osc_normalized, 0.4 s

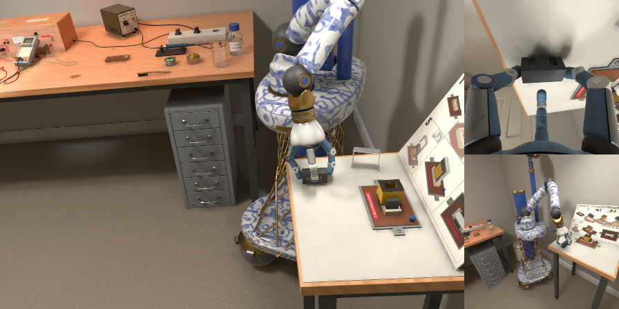R 469 213 40, 21 24 -95, 8 96 26, 56, tips 0 -41 146, 35 26 146, -20 12 143. Base. Camera 1342 491 740, -71 -42 -56, -45 89 -10

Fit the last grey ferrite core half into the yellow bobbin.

[0.013, 0.171, 0.290, -0.003, 0.000, -0.385, 0.42, 0.000, 0.000, 0.000, 0.000, 0.000, 0.000, 0.000, 0.000, 0.000, 0.000, 0.000, 0.000]
